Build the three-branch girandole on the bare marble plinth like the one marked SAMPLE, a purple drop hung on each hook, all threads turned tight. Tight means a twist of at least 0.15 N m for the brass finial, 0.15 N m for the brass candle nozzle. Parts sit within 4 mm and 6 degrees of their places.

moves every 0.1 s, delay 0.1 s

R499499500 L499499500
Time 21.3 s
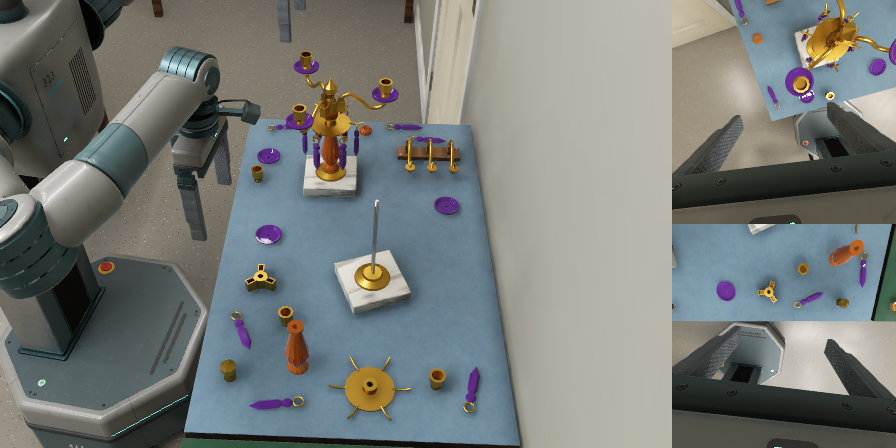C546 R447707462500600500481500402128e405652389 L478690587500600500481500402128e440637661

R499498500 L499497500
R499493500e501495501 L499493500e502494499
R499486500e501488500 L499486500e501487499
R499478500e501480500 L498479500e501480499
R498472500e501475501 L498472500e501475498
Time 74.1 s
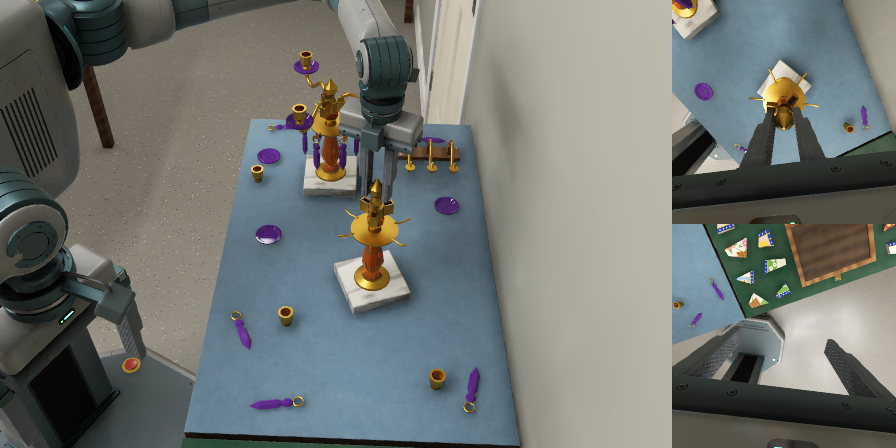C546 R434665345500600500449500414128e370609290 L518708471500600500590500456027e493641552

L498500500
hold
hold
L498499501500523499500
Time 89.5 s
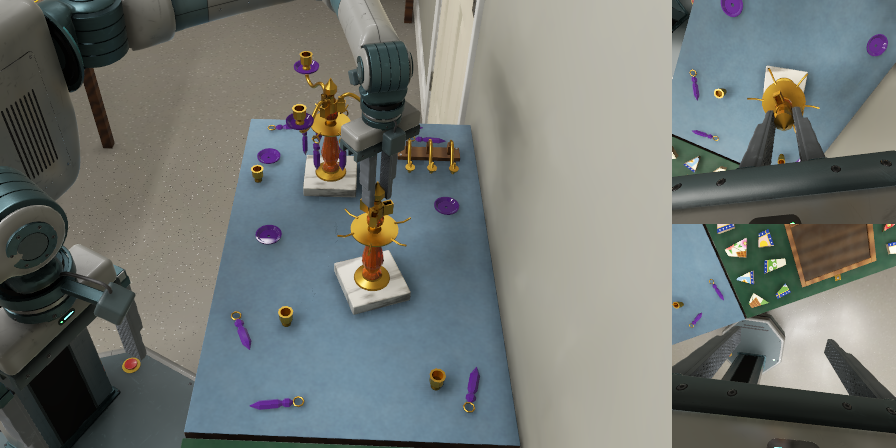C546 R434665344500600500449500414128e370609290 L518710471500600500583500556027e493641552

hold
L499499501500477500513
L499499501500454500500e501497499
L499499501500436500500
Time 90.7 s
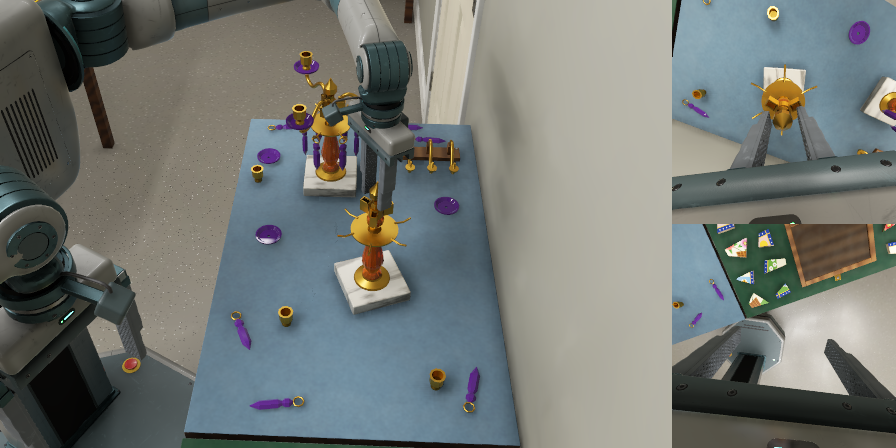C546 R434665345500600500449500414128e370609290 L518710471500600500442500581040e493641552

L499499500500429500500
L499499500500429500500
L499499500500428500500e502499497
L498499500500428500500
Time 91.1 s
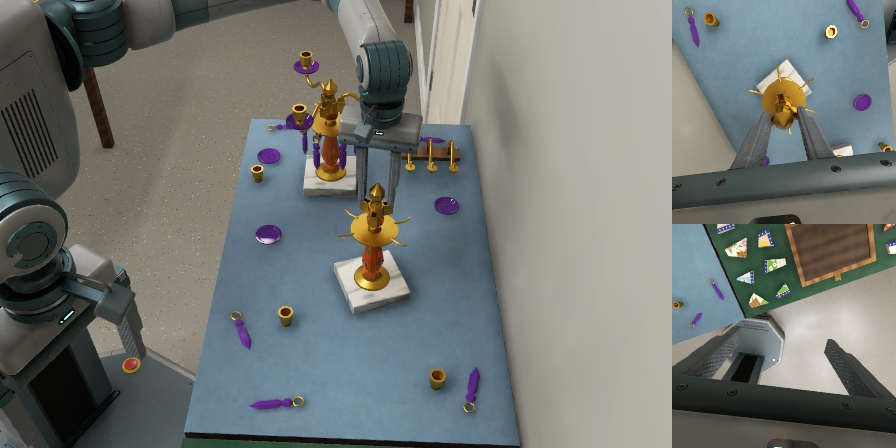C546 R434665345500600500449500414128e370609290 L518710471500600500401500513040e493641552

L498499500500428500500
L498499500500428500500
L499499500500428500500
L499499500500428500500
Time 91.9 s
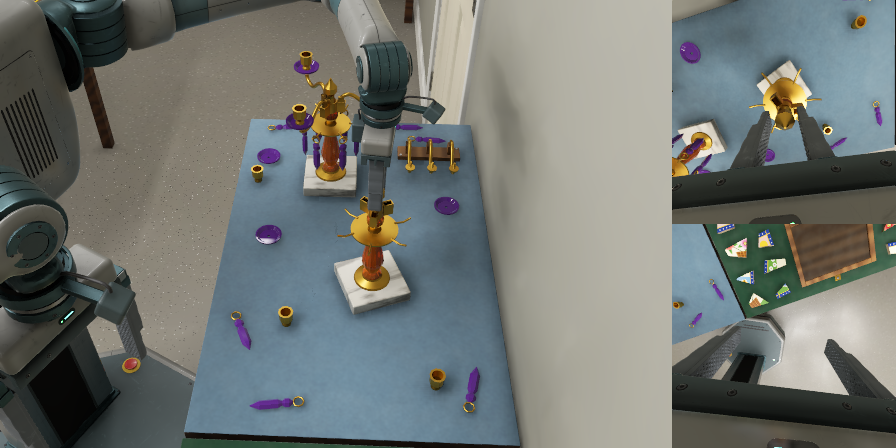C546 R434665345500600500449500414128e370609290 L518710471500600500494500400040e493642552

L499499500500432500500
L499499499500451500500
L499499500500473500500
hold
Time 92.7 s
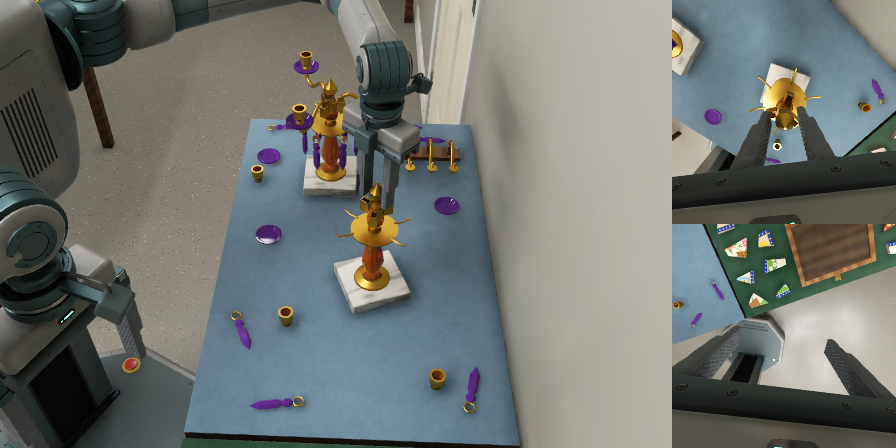C546 R434665345500600500449500414128e370609290 L518710471500600500570500429040e493642552

L499499500500546500500
L499499500500564500500
L498499501500571500500
L498499501500573500500
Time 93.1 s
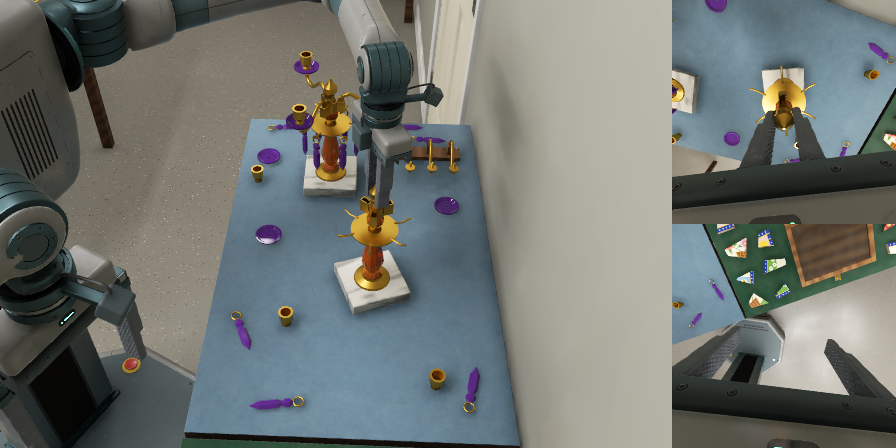C546 R434665344500600500449500414128e370609290 L518710471500600500529500404026e493642552

L498499501500573500500e501498499
L498499501500573500500
L498499501500573500500
L498499501500574500500
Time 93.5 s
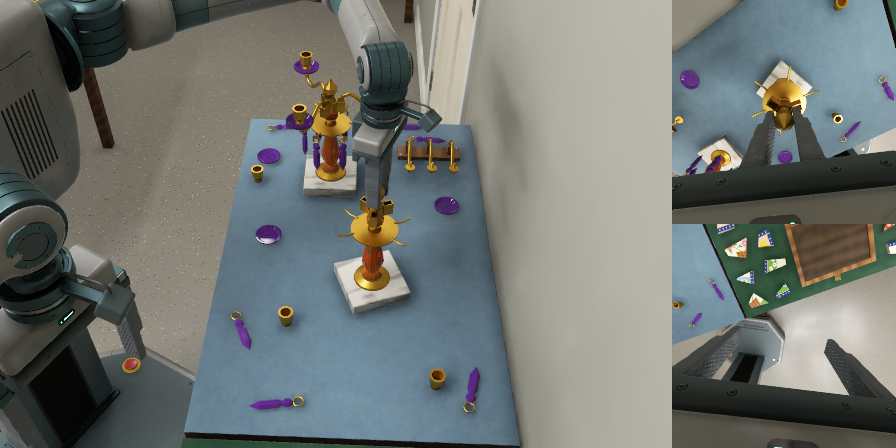C546 R434665344500600500449500414128e370609290 L518710471500600500449500414026e493642552

L498499501500574500500e501497499
L498499501500573500500
L498499502500573500500
L498499502500573500500
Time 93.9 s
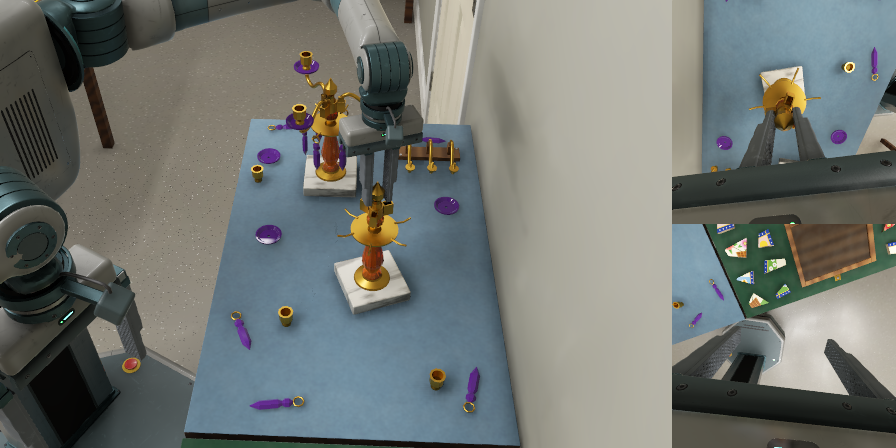C546 R434665344500600500449500414128e370609290 L518710470500600500402500480026e493641552

L498499502500573500500
L498499502500573500500
L499499502500573499500e501499498
L499499502500573499500
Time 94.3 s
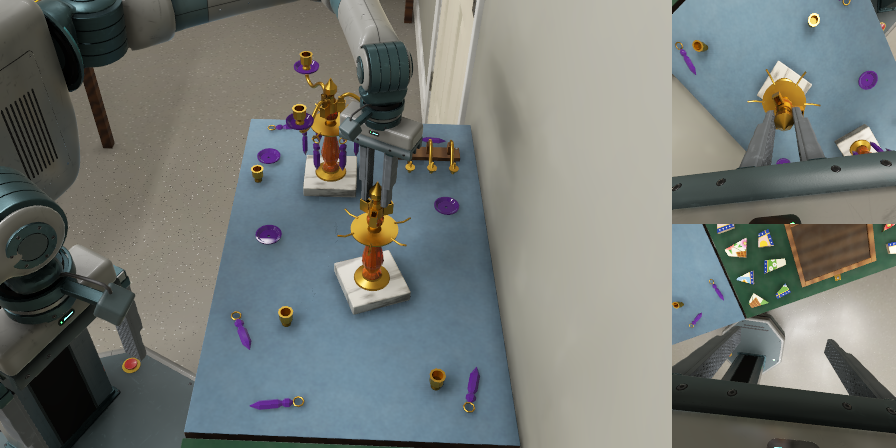C546 R434665344500600500449500414128e370609290 L518710470500600500419500558026e493641552

L499499502500572499500
L499499502500563499500
L499499501500553499500
L499499501500545499500e501497499
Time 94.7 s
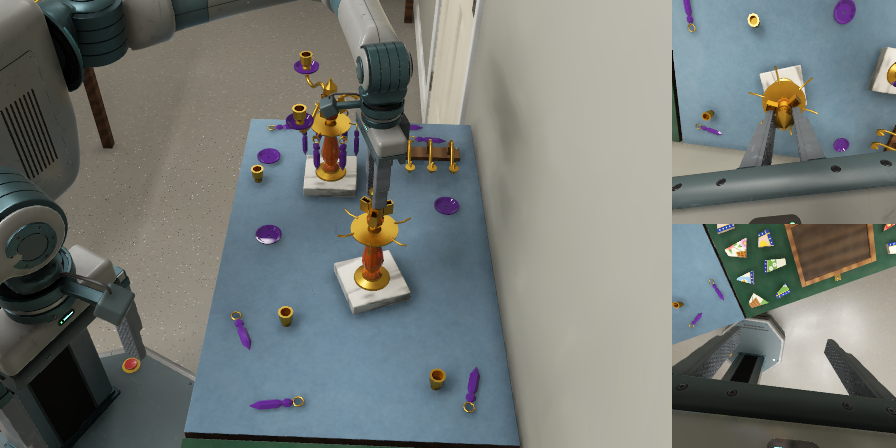C546 R434665344500600500449500414128e370609290 L518710471500600500483500599026e493641552

L499499501500542500500
L499499501500541500500
L499499501500538500500
L499499501500528500500
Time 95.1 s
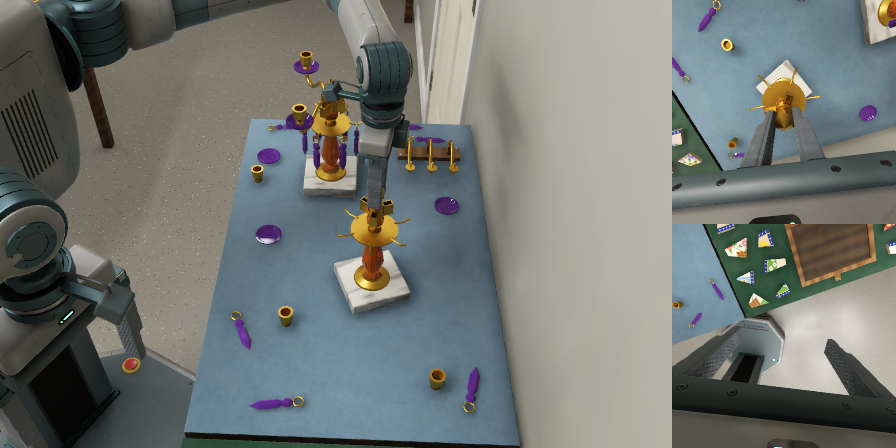C546 R434665344500600500449500414128e370609290 L518710471500600500529500596027e493640552

hold
hold
hold
hold
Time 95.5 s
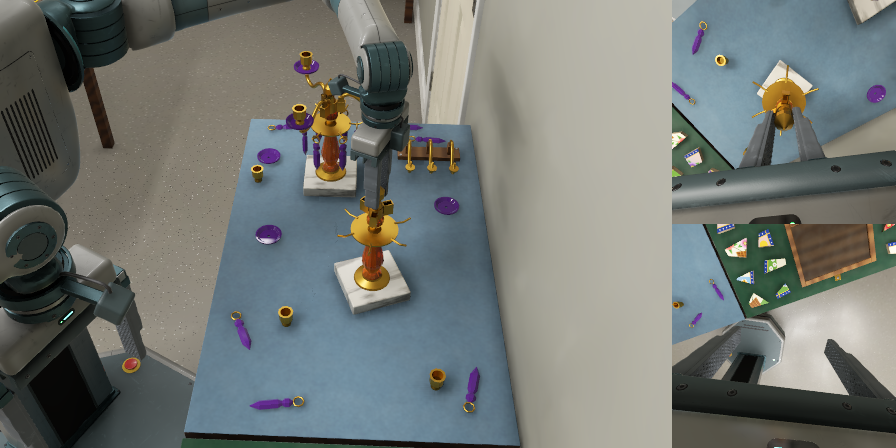C546 R434665344500600500449500414128e370609290 L518710471500600500546500589027e493641552

L499499501500502499513
hold
hold
hold
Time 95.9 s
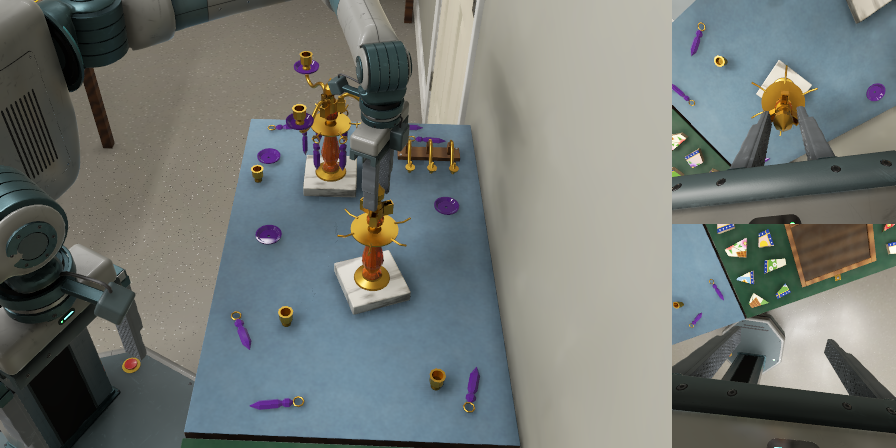C546 R434665345500600500449500414128e370609290 L518710471500600500547500588040e493641553

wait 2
Le502496497
Le503489496
Le503484496
Le502480495
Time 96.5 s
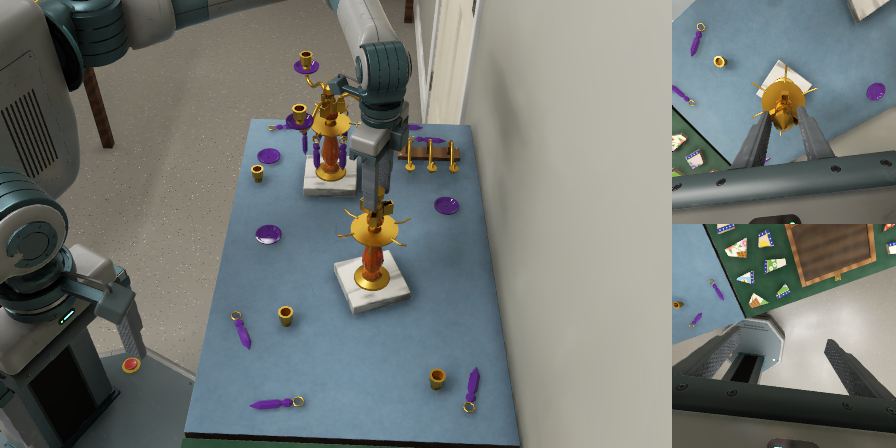C546 R434665345500600500449500414128e370609290 L518710471500600500548500588040e493640553

Le503475495
Le503475495
Re501501500 Le503462494
Le503456493
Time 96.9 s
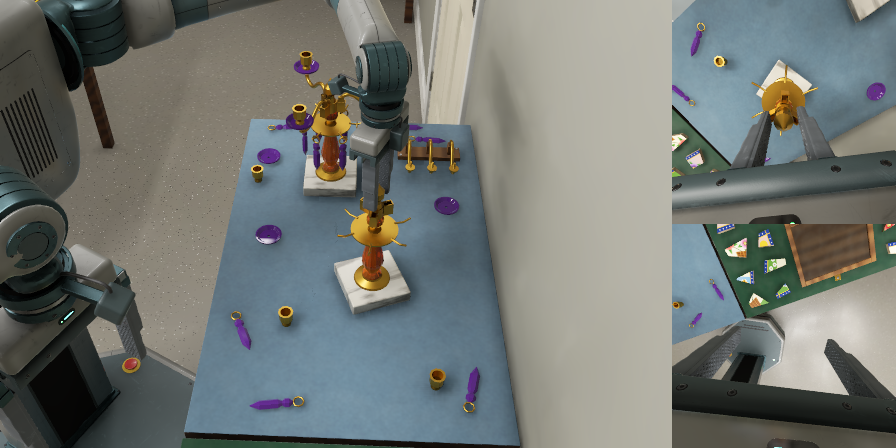C546 R434665345500600500449500414128e370609290 L518710471500600500548500588040e493639552

Le503450491
L499497502500499500500e502460491
Le501471493
hold
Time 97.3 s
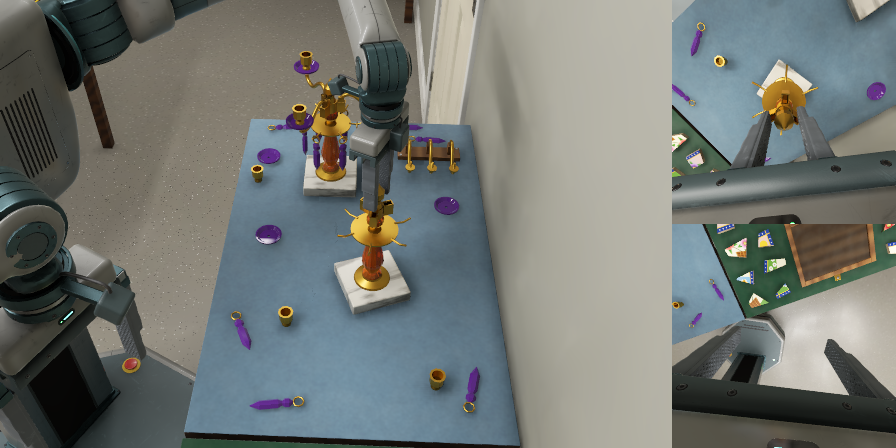C546 R434665344500600500449500414128e370609290 L518710471500600500547500588040e493626551

hold
Le501494497
hold
hold
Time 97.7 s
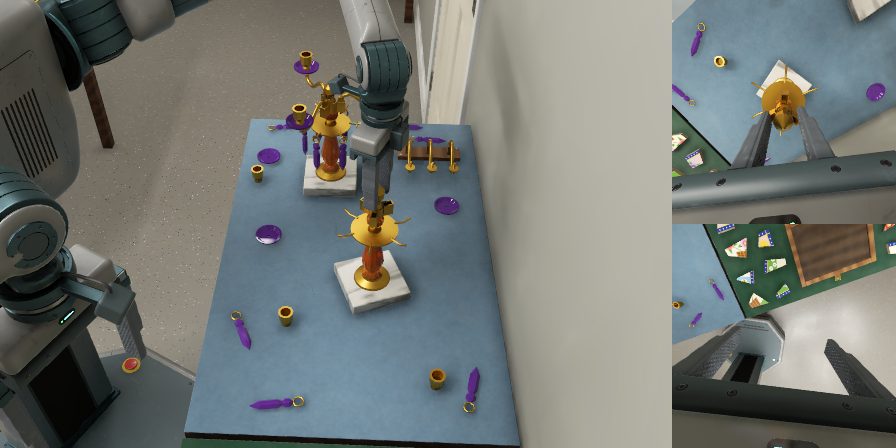C546 R434665345500600500449500414128e370609290 L518710471500600500547500588040e493622550

hold
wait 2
L499497500
L499488500
L499477500
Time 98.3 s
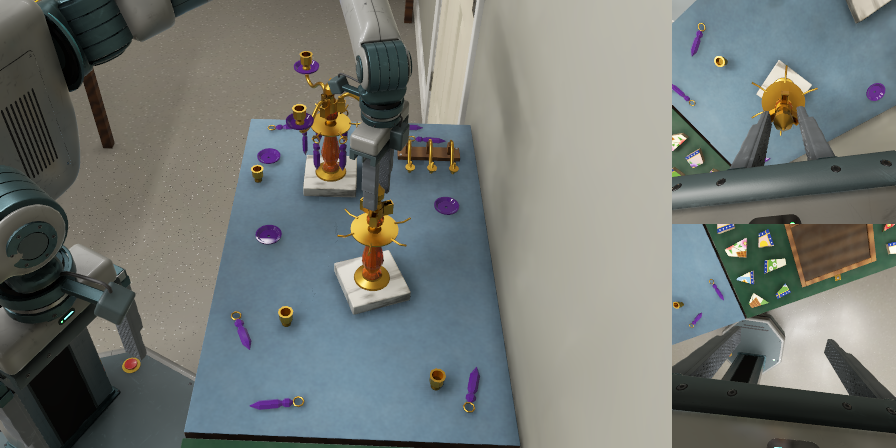C546 R434665345500600500449500414128e370609290 L518710471500600500547500588040e493621550

L498466499
L497461496
L492464487
L487472475e509482479
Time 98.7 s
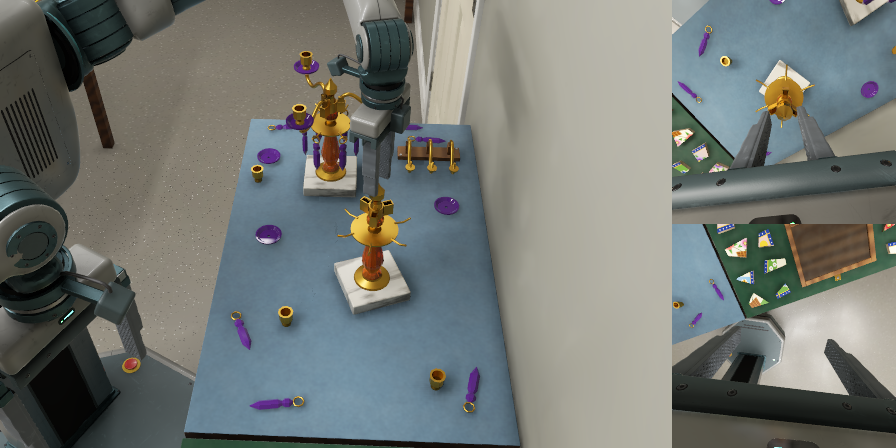C546 R434665345500600500449500414128e370609290 L518700470500600500547500588040e492619551

L479487459e517481464
L473502445e524484449
L469519439501497500500e528493440
L468533439500494500500e528501435
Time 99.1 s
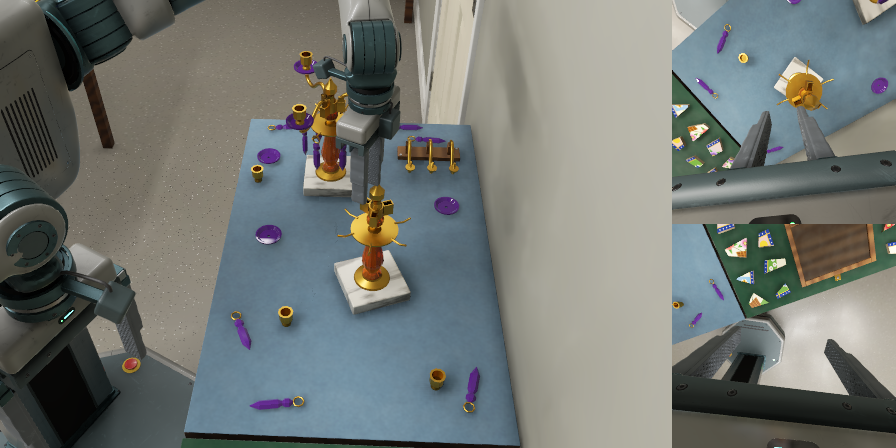C546 R434665345500600500449500414128e370609290 L511696457500600500547500588040e496613542

L468544443500489500500e526509435
L469551447499486500500e523515436
L470556451499483500500e521524437
L472559453499482500500e518530438
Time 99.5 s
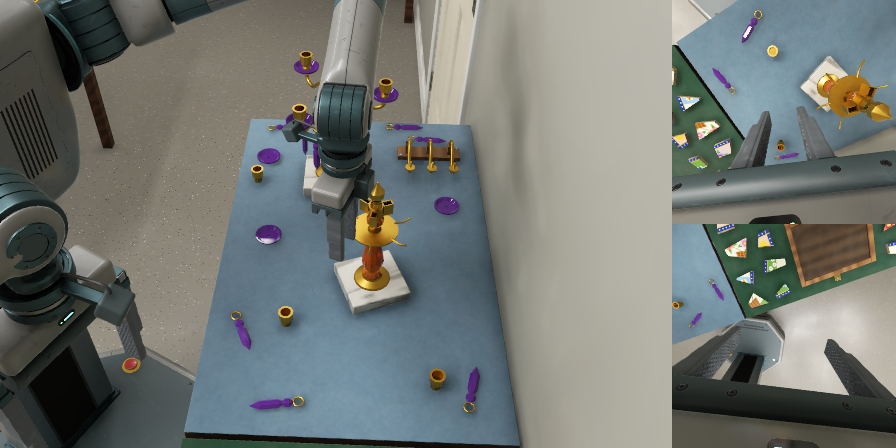C546 R434665344500600500449500414128e370609290 L501711438501600501536499593040e505614520

L473560454499481500500e514534436
L473560454499481500500e510538436
L474559453499481500500e506542436
Re501502499 L474558452499482500500e502543438
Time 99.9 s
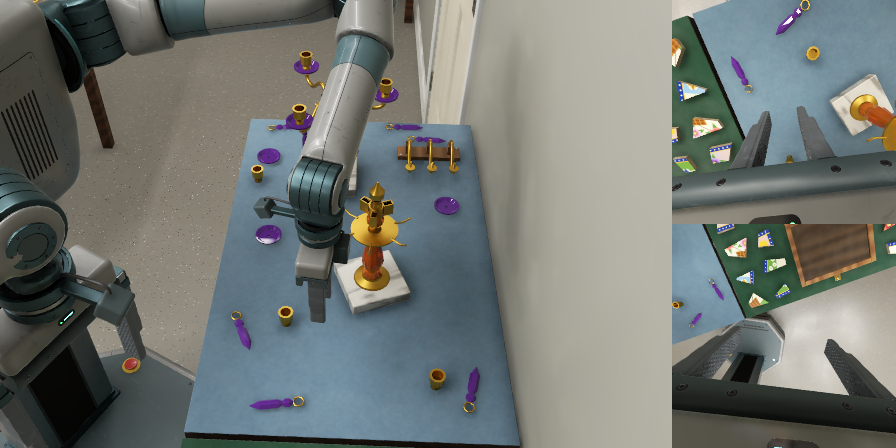C546 R434665344500600500449500414128e370609290 L492731423500600501515499599040e510624499

Re502502499 L477558453499483500500e498545441
L479557458499485500500e495547448
L485553469499488500500e493544459
L490545482499492499500e494535475
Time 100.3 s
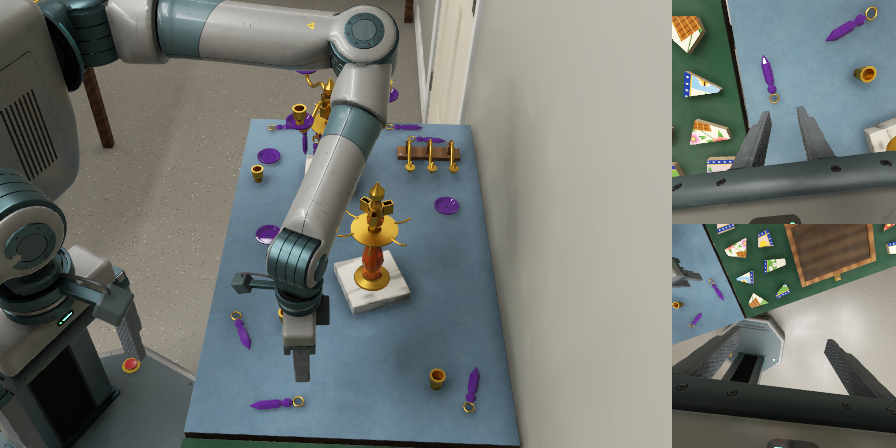C546 R434665344500600500449500414128e370610290 L485750408499600501496499600040e509638479

L496529492
hold
hold
L500500501499500500500
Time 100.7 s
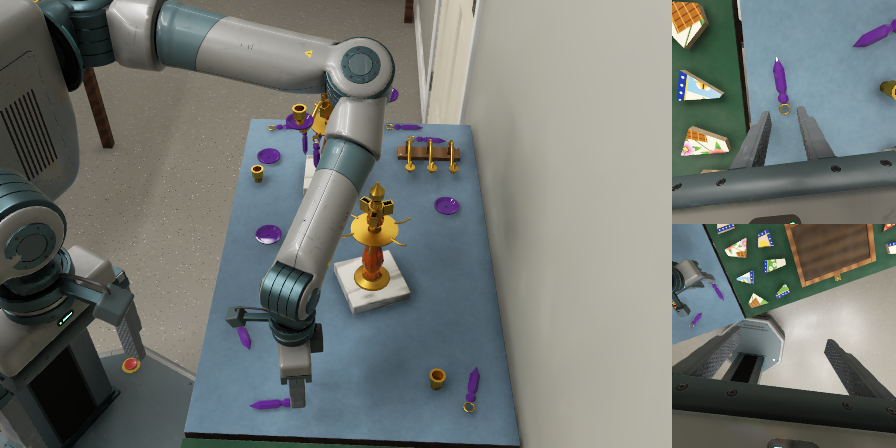C546 R434665344500600500449500414128e370610290 L483760404500600501491499600040e508647472

hold
hold
L499511502500499500489
L498523502
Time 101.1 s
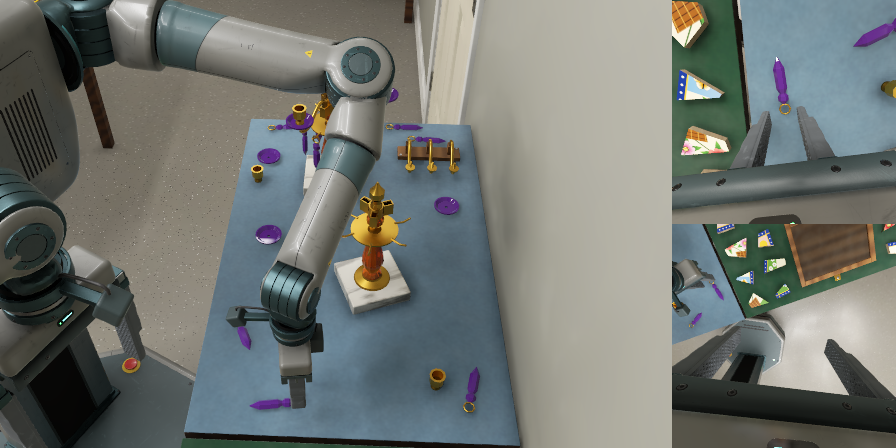C546 R434665344500600500449500414128e370610290 L483760404500600500491500600038e508648472

L497528502
L498524501
L499514501
L499507501
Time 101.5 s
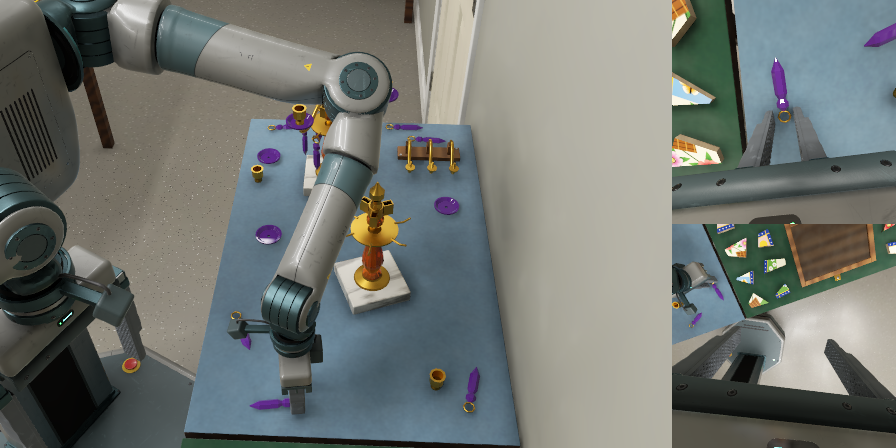C546 R434665344500600500449500414128e370610290 L483768404500600500490500600029e507653471

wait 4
L500499501
hold
L501499502
hold
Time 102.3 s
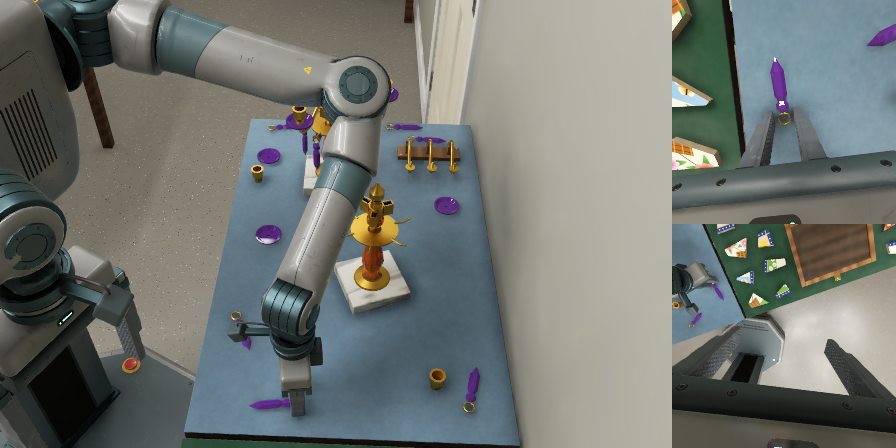C546 R434665344500600500449500414128e370610290 L483769404500600500490500600029e507655471

hold
hold
L499500501500500500497
L499500501500500500496
hold
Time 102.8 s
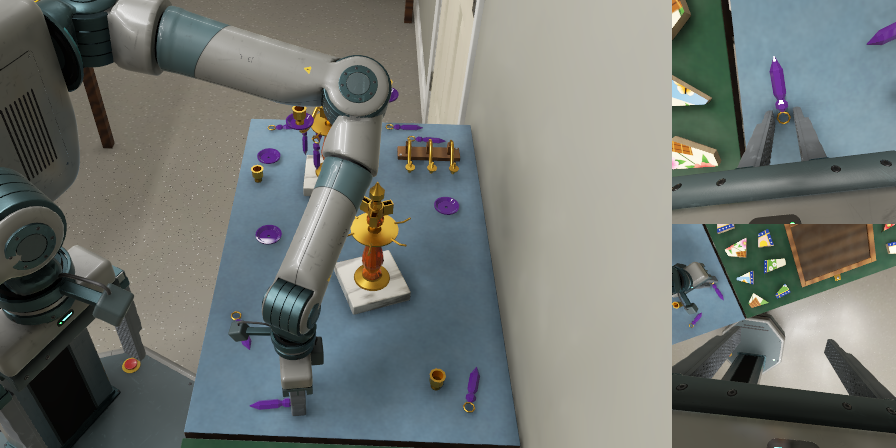C546 R434665344500600500449500414128e370610290 L483769405500600500490500600026e507655471

L499499501500500500497
hold
L499499501500500500497
hold
hold
